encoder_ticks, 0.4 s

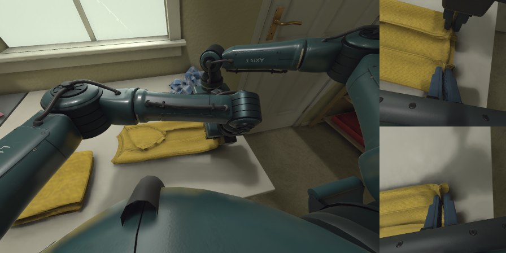R joints 98 39 -106 95 -81 83 59, 467 -185 843, -10 -3 -99, -9 -100 4, 6. L joints 85 -16 -94 88 61 -92 99, 374 -177 845, 42 -2 -91, -9 -100 -1, 5. Torso joints 304. Base. Head -14 49. Camera 105 -19 1229, 64 -16 -75, -24 -97 0
3161,2488,843,3128,1126,2996,2724,6,3017,1864,975,3045,2746,1006,3177,5,304,0,0,2048,1892,2600

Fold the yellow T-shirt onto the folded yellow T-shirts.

3220,2420,868,3099,1165,3087,2760,3,3059,1945,1050,3150,2775,985,3177,3,303,0,0,2048,1892,2600
